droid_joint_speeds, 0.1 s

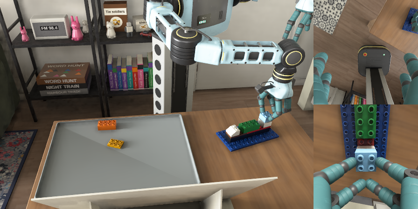R joints 82 22 -86 76 -97 89 68, 534 -83 77, -1 0 -100, -97 24 1, 26, tips 19 -20 131, 19 21 130, -19 6 126, -19 -7 127. L joints 95 31 -67 95 -83 115 -23, 453 116 287, 0 0 -100, 0 -100 0, 112, tips 19 66 131, 19 -66 131, -19 -66 131, -19 66 131. Torso joints 616. Base. Camera 938 -831 655, -67 46 -58, 57 82 -1

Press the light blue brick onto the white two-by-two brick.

[-0.03, -0.01, -0.02, -0.02, -0.02, -0.04, -0.01, 0.91, 0.000, 0.016, -0.005, 0.000, -0.017, -0.011, 0.000, -0.011, -0.012, 0.000, 0.016, -0.011, 0.00, 0.00, 0.00, -0.01, 0.00, 0.00, -0.01, 0.00, 0.000, 0.000, 0.000, 0.000, 0.000, 0.000, 0.000, 0.000, 0.000, 0.000, 0.000, 0.000, -0.001, 0.000, 0.000, 0.00]
